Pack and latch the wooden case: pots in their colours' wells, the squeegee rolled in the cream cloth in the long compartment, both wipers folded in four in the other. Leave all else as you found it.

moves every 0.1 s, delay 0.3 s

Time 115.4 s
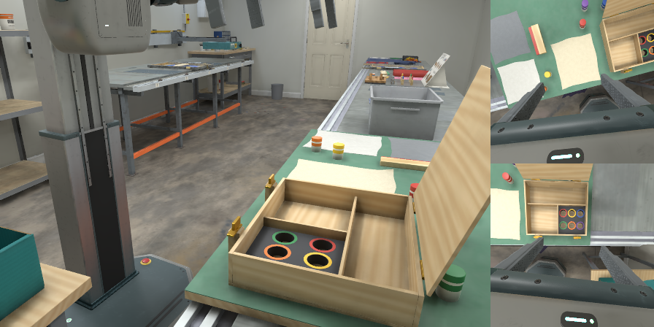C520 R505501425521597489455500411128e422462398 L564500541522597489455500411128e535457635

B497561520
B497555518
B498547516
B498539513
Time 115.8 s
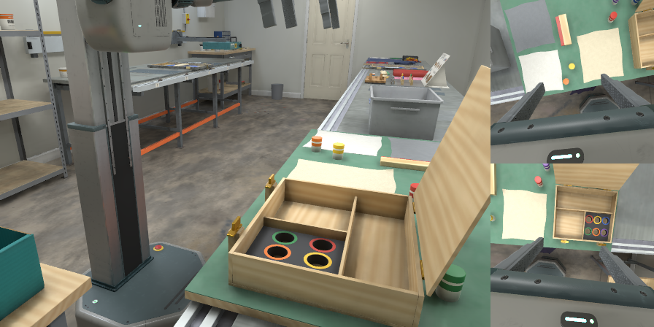C520 R524500460522597490461499408128e443462426 L576500580522597490461499408128e540457670

B499530510
B499521507
B500511504
hold
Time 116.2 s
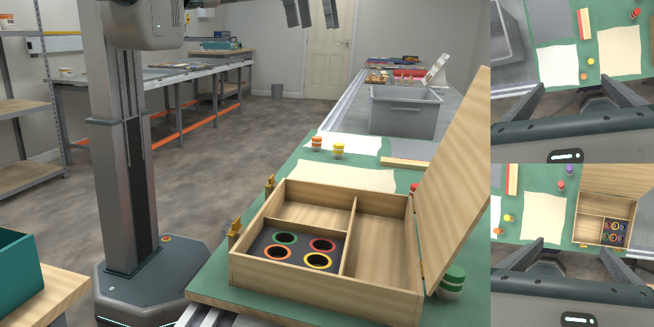C520 R536500484522597491465499406128e455462444 L582501606522597491465499406128e543457692

hold
hold
hold
hold
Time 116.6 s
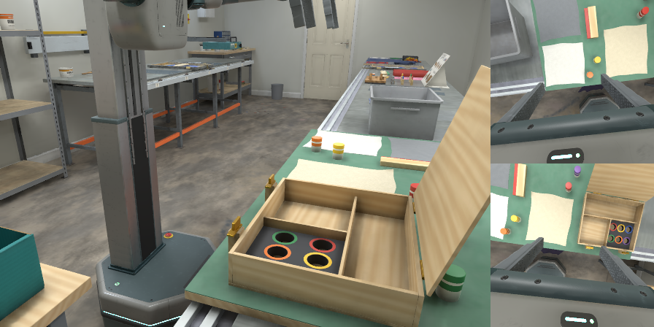C520 R538500489522597491466500406128e457462447 L583500611523597491466500406128e543457695

hold
hold
hold
hold
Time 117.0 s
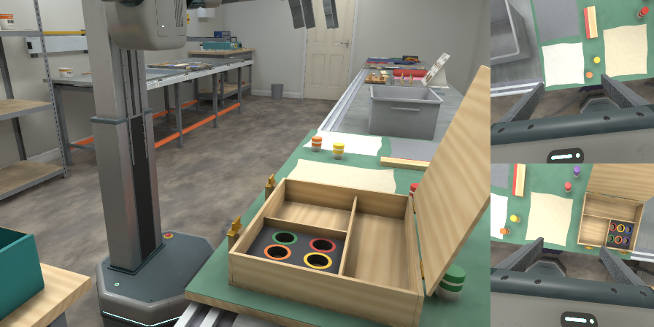C520 R538500488522597492466500406128e457462447 L583500611523597492466500406128e543457695

hold
B504495498
B511487495
B519478491
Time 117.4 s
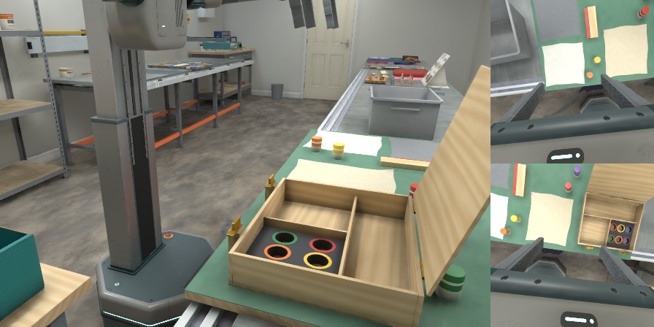C520 R538500488522597492466500406128e457462447 L583500611523597492466500406128e543457695

B526470487
B533462483
B538455481
B541451479
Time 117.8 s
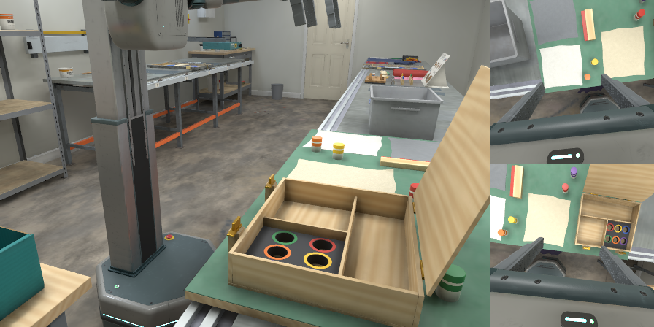C520 R539500480522597490464499407128e457462436 L586500602523597490464499407128e549457681

B542449478
B543449478
B542450479
B540453479
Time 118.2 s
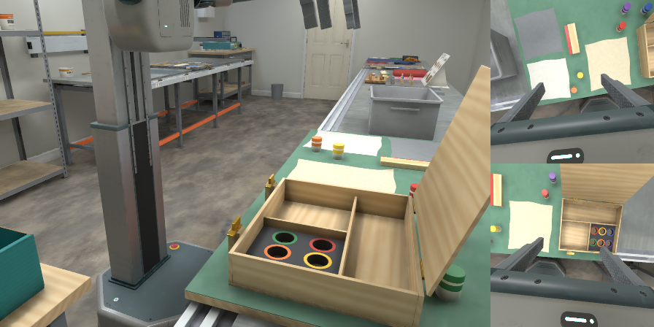C520 R541501447522597490458500409128e456462409 L594501566522597490459500409128e562457648

B536457481
B531463484
B525470487
B518479490
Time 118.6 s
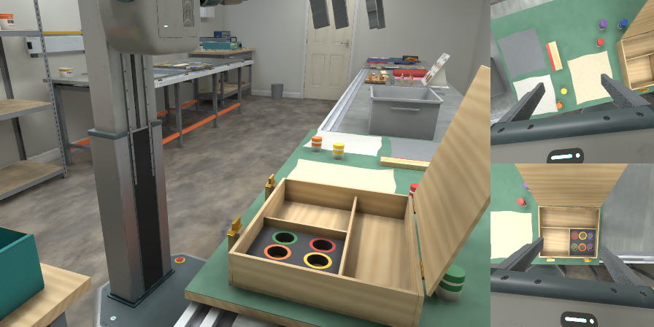C520 R539501413521597489453500412128e453462381 L601500528521597489453500412128e573457614

B510489495
hold
hold
hold
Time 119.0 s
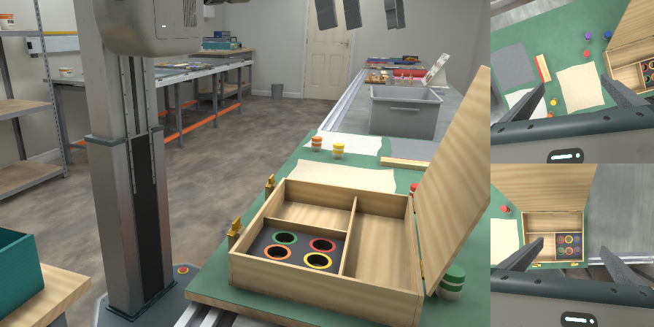C520 R537501394521597488450500414128e451462368 L603500507521597488450500413128e578457598

hold
hold
hold
hold
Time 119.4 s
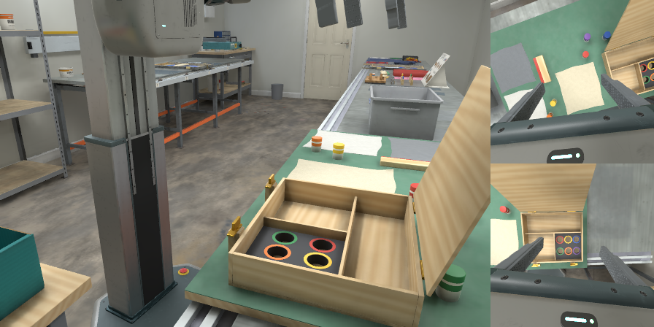C520 R538500396521597487450500413128e451462368 L603500509521597487450500413128e578457598

hold
hold
hold
hold
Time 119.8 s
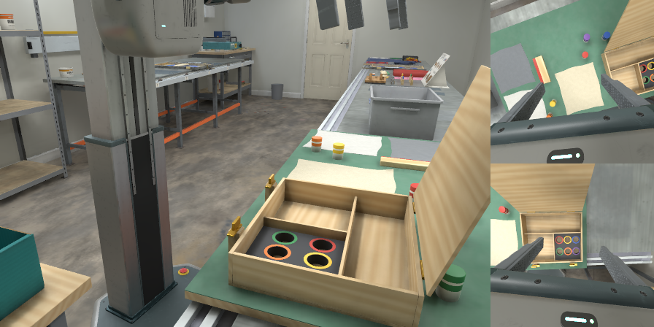C520 R538501394521597488450500414128e451462368 L603500507521597488450500413128e578457598

hold
hold
hold
R498500501 L498500501
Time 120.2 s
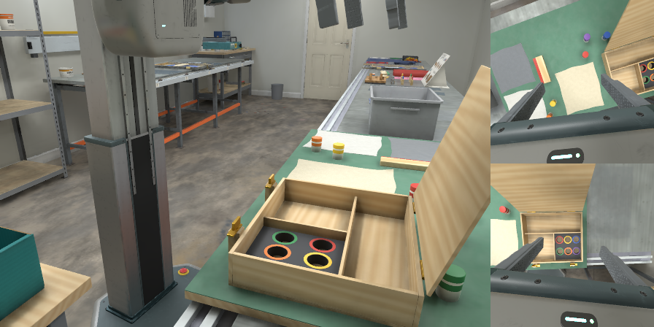C520 R538500395521597488450500413128e451462368 L603500508521597488450500413128e578457598

R498503501e502505501 L499503501e501505498
R499509501e502511501 L499509501e501511498
R499517500e502518501 L499517501e501518498
R499524500e502524501 L499524500e501524498
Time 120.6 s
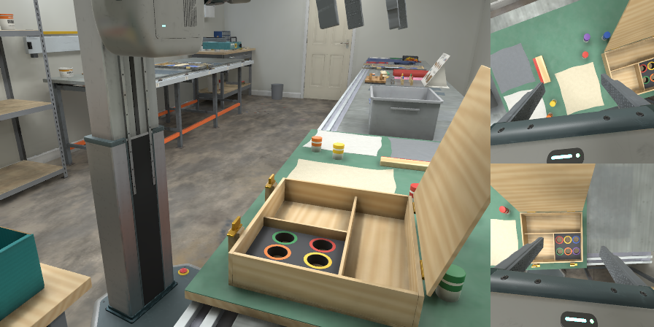C520 R538500395521597488450500413128e451462368 L603500508521597488450500413128e578457598

R499528500e502527500 L499527500e500526499
R499530501e502530500 L499530500e500529499
R499530501e502531501 L499530501e501531498
R499526501e502529501 L498527501e501529498
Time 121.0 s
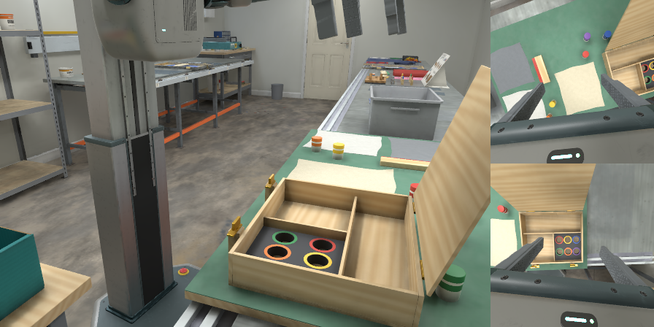C520 R538507395521597488450500413128e451468368 L603507508521597488450500413128e578463598

R499524501e502526501 L498524501e501527497
R499525501e502527501 L499524501e501527497
R499526500e502527501 L499525500e501527497
R499524500e502526501 L499524500e501526497
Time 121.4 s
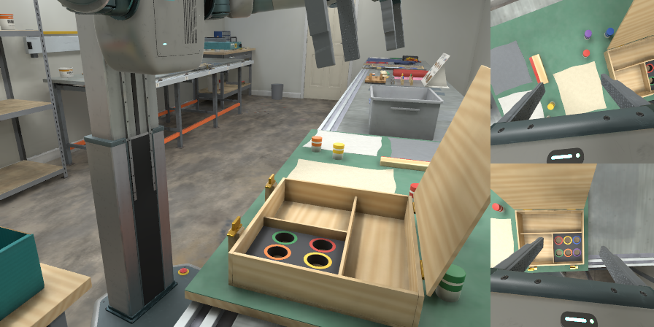C520 R538515395521597488450500413128e451477368 L603515508521597488450500413128e578472598

R499523500e502525501 L499524500e501525497
R499522501e502524501 L499522501e500524498
R498524501e502526501 L499524501e500526498
R498528501e502530501 L499527501e500530498
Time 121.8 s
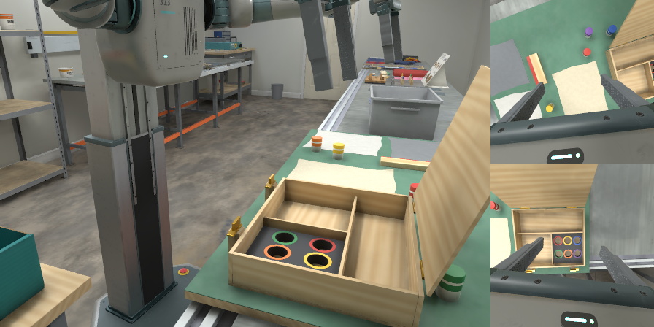C520 R538523395521597488450500413128e451485368 L603523508521597488450500413128e578480598

R499529500e502532501 L499529500e501532497
R499529500e502531501 L499529500e501531497
R499528500e502530501 L499528500e501530497
R499528501e502530501 L498528501e501530498
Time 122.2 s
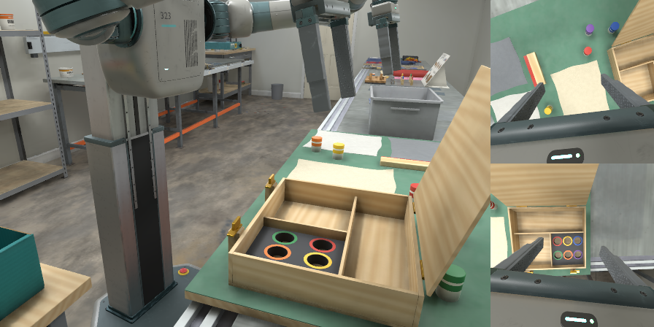C520 R538531395521597488450500413128e451493368 L603531508521597488450500413128e578488598

R499526501e502528501 L498526501e501528498
R499523501e502525501 L498523501e500525498
R499523501e502526501 L499523501e500526497
R499522501e503527501 L499522500e500527497
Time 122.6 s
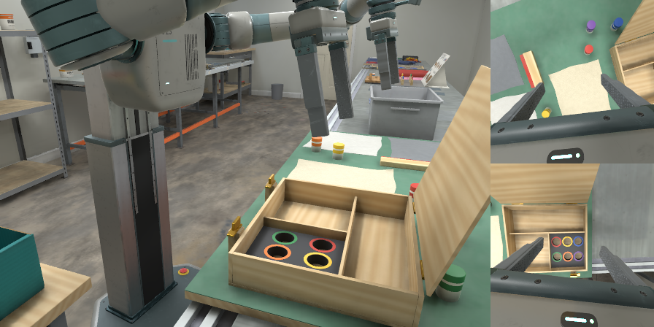C520 R538540395521597488450500413128e451502368 L603540508521597488450500413128e578497598

R499519500e503524501 L499519500e500524497
R499513500e502517501 L499513500e501518496
Le501510496
hold
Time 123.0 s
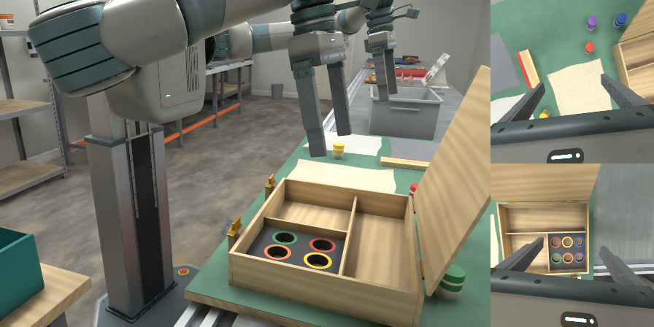C520 R538548395521597488450500414128e451510368 L603548508521597488450500413128e578505598

hold
R499500501
hold
hold
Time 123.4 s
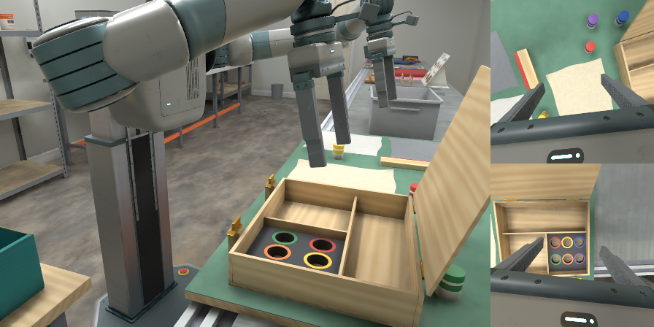C520 R538550395521597488450500413128e451512368 L603550508521597488450500413128e578507598

R493499494 L495503513499493503497
R487499488501500501500 L490507525498487506500
R482499482 L487510535497481509496
R481500480501500502500 L485512539496479510496
R480500479 L485513541496478511500
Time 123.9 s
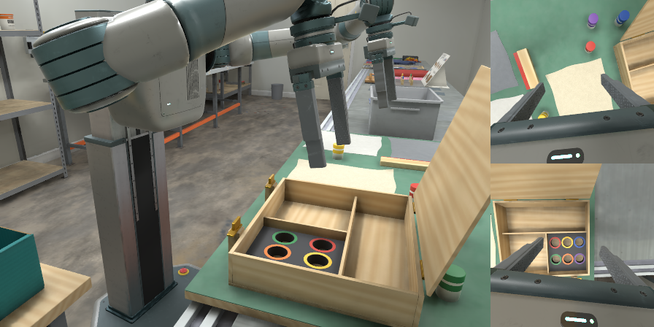C520 R537550393520597488450500414128e449512368 L602551510519597488455498411125e578508600

R481500478501500502500 L485513541496478511496
R480500478501500502500 L485512541496478512500
R480500479501500502500 L484512540496478512496
R480500479501500502500 L484512540496478511500
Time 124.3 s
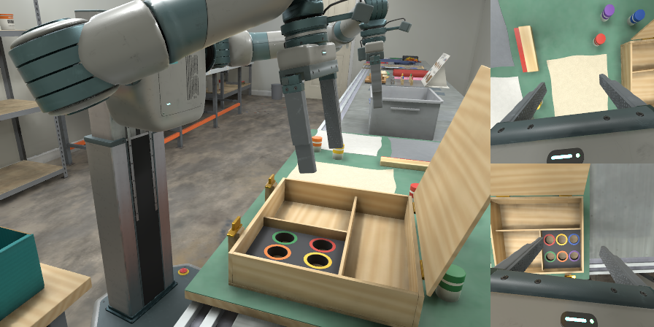C520 R532550388519598489450500413128e443512366 L598555521513598487474491404117e574511612

R480499479 L484512540497479511496
R480499478501500502500 L485512540497479511500
R480500478 L485512540497478511496
R480500478501500502500 L485512539496478511500
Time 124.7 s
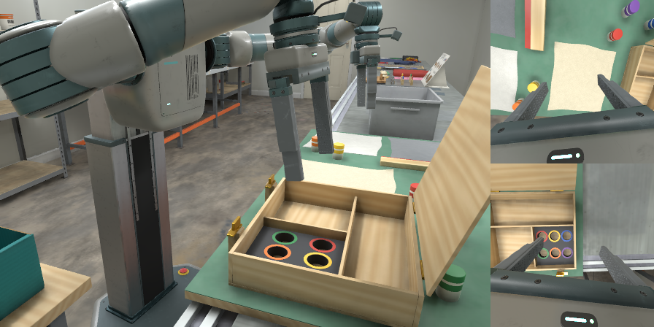C520 R526551381517598490450500413128e437513364 L594559533504599485498485401109e568514624

R480500478 L485512539496478511496
R480500479501500502500 L485512539496478511500
R480500479501500502500 L485511539496478511496
R480500479501500502500 L485512539496478511500
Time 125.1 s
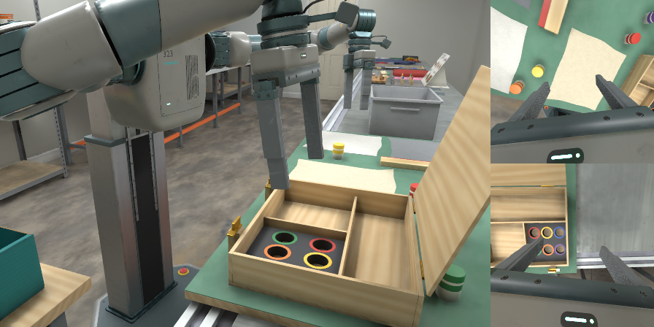C520 R520551374515598491450500413128e431513363 L589563545497598481523482404101e560517637

R480499478501500502500 L485511539496478511497
R480499478 L485512539497479512500
R480499478501500502500 L486511539497479511496
R480500478 L486511539497479511500
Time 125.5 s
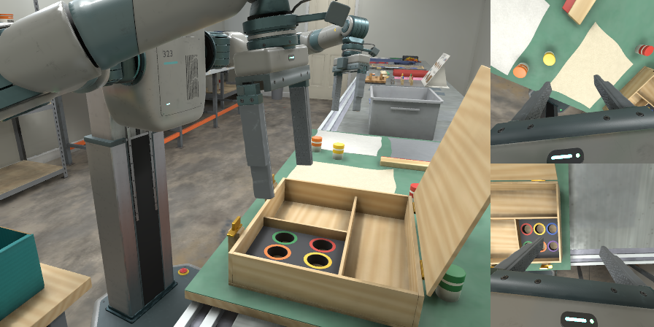C520 R515551367513599492450500413128e426514362 L585567557491596475547482414094e550518649

R480500478501500502500 L486511538496478511497
R480500478 L486511538496478511500
R480499479501500502500 L486511538496478511496
R480499479 L487511539496478511500
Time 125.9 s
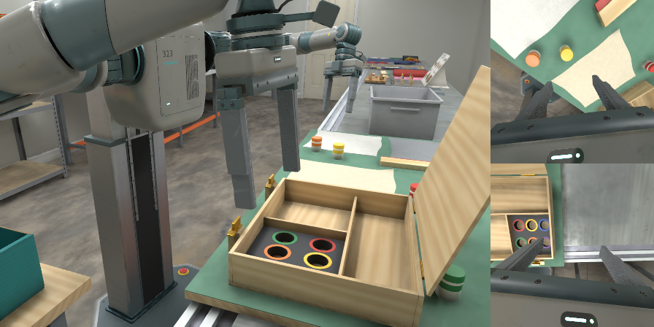C520 R509551360511599494450500413128e421514362 L581570569486594468567486427087e538518659

R480499478501500502500 L487511539496478511497e461497523
R480500478 L487511539496478511500e461498521
R481500479501500502500 L487511537497479510500
R486500485 L491508527498485507500
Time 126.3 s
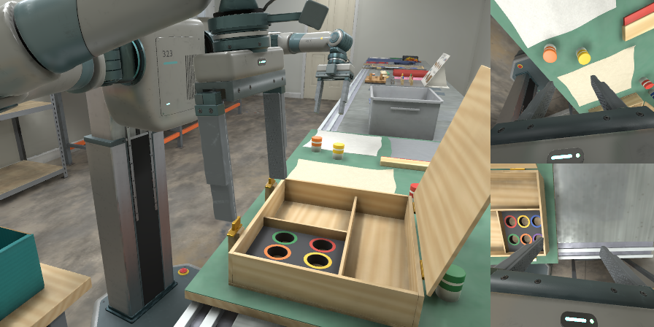C520 R503551354510599495450500413128e417514362 L576574581483590460584492446080e525516667

L494504516499491504500
hold
hold
hold
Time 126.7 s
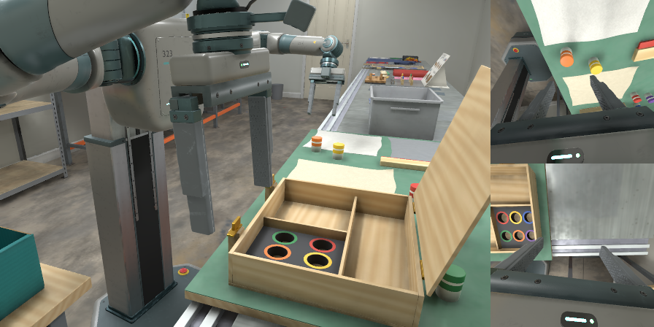C520 R498551348508600496450500413128e414514362 L573577591483587454593499464080e515515672

hold
L498506498500500500497
L497514496500500500496
L496525493500500500495
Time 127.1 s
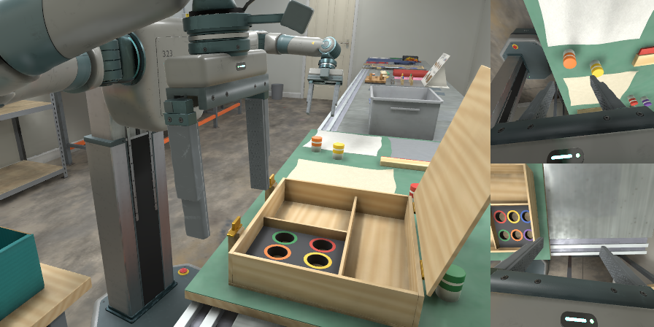C520 R498551347507600496450500413128e414514362 L573578592483587453594500466080e514515672

R499499500 L495533492
L494540491500500500496
L494545492
L495545494500500500496
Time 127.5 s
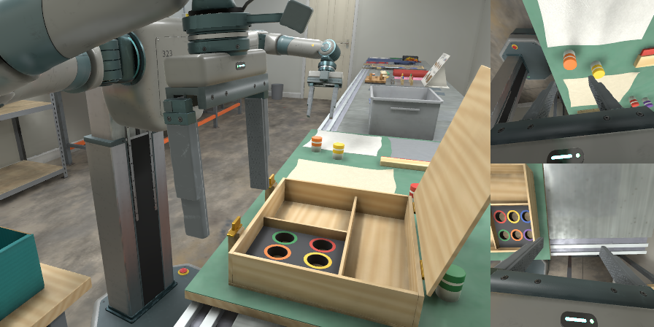C520 R498551347507600496450500413128e414514362 L572582591483587453594500466073e515515672

L496541495
L498534498500500500497
L498525499
L499515500
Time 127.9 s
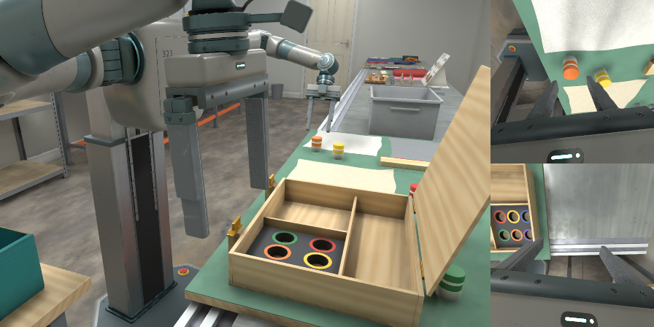C520 R498551347507600496450500413128e414514362 L571596588483587453594500466065e518516671

hold
L499503500
hold
hold
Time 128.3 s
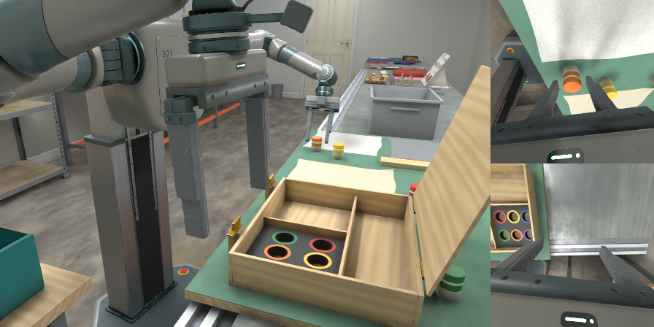C520 R498551347507600496450500413128e414514362 L571604587483587453594500466062e520516670

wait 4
L500499499
hold
hold
hold
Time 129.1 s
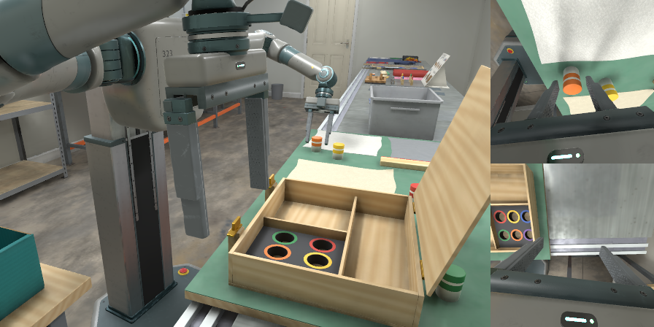C520 R498551347507600496450500413128e414514362 L571604587483587453594500466062e520516670

hold
L499499500500500500496
hold
L499499500500500500496
hold
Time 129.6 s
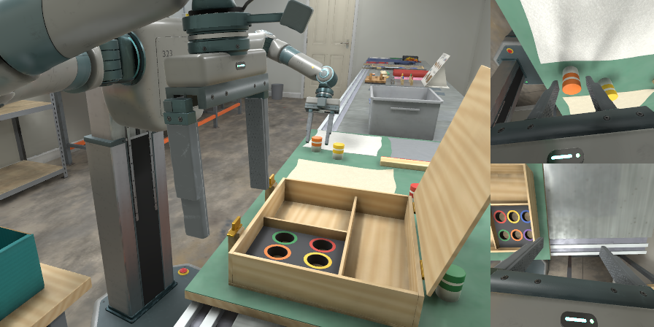C520 R498551347507600496450500413128e414514362 L571604587483587453594500466058e521517670

L499499501500500499496
hold
L499499501500500500496
L499499500500500500500
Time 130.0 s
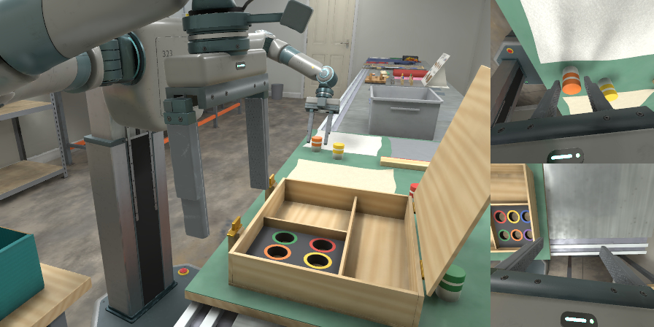C520 R498551347507600496450500413128e414514362 L571604587483587453594500466050e521517670

L499499500500500500496
hold
L499499500500500500496
hold
